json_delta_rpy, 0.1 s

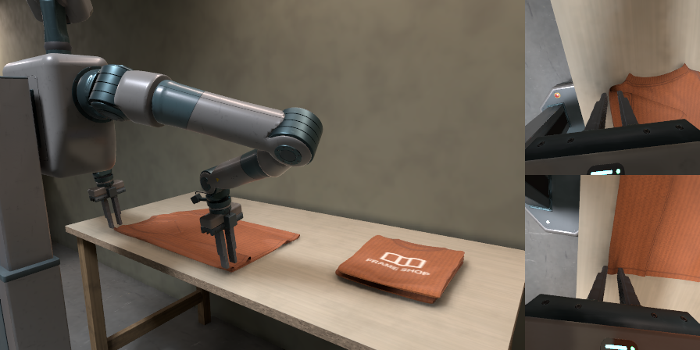R 331 -316 36, 14 0 -99, 99 0 14, 24. L 331 320 36, 13 0 -99, 99 0 13, 24. Base. Camera -419 -1070 503, 76 62 -19, 63 -78 -3

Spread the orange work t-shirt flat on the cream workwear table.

{"right": {"position": {"x": -0.2, "y": 0.1, "z": 11.3}, "rotation": {"roll": -0.2, "pitch": 0.6, "yaw": 0.0}, "grip": 0.21}, "left": {"position": {"x": 0.0, "y": -0.3, "z": 11.4}, "rotation": {"roll": 0.0, "pitch": 0.3, "yaw": 0.0}}}
